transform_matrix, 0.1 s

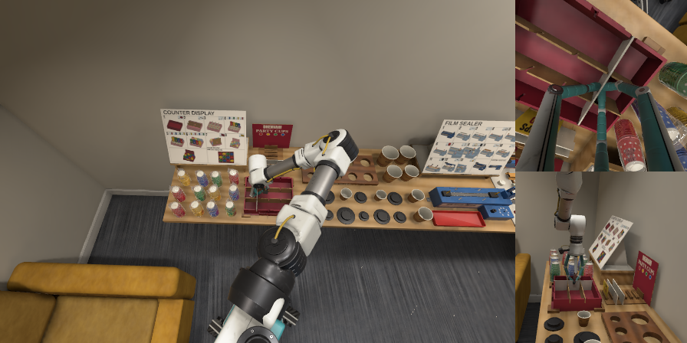R 294 -533 43, 2 0 -100, 87 48 2, 0, tips 0 -6 198, 4 4 198, -3 4 198. Base. Head -59 60. Camera 7 -70 1213, 26 -43 -86, -86 -52 0
matrix: -0.485 0.874 0.018 0.294 0.875 0.485 0.003 -0.533 -0.006 0.018 -1.000 0.043; gripper: 0.000; thumb: 0.000 -0.006 0.198; index: 0.004 0.004 0.198; middle: -0.003 0.004 0.198
base: 0.000 0.000 0.000
head: -1.029 1.039

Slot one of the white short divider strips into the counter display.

matrix: -0.485 0.874 0.018 0.294 0.875 0.485 0.004 -0.532 -0.006 0.018 -1.000 0.043; gripper: 0.002; thumb: 0.000 -0.009 0.199; index: 0.006 0.005 0.199; middle: -0.006 0.005 0.199
